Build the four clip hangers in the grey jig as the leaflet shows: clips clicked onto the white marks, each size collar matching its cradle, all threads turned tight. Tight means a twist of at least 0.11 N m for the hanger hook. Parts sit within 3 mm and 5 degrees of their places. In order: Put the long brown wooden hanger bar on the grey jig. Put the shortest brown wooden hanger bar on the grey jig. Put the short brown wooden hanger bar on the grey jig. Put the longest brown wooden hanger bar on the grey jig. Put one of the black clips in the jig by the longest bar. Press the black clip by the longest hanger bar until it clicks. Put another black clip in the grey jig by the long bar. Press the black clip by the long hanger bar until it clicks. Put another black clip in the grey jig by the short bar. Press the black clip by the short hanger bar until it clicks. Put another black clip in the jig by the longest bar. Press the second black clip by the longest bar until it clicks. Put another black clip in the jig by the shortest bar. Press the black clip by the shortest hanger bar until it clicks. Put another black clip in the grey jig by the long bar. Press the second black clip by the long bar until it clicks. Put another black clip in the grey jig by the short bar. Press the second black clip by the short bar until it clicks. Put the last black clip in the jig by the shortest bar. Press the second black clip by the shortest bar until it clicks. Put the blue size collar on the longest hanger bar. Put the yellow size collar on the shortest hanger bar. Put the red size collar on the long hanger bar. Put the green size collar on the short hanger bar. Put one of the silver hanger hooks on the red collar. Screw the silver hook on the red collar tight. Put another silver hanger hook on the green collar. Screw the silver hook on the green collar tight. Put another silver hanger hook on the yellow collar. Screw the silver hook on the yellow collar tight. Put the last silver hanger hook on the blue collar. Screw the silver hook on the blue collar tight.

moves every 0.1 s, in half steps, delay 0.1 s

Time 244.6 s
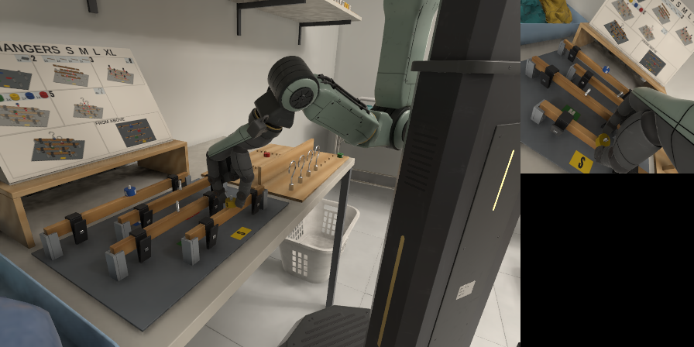C521 R488567388502600501414501552013t520534649i521578651m509553576r487551568e581536425

Rt500498500m499499509r500498508
Rm499500508r500499506
Ri500499500m500500504r500500504
R500498500i500499500m500500503
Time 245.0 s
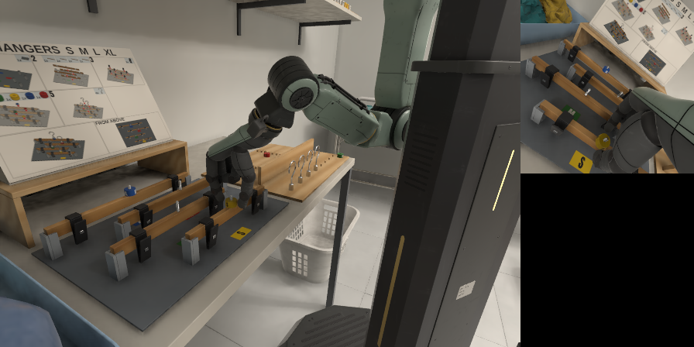C521 R488567388502600501414501552021t520528649i520585650m508551586r487548577e581536425

Rm500501502
R500498500
R500498500m500501502
R500478506
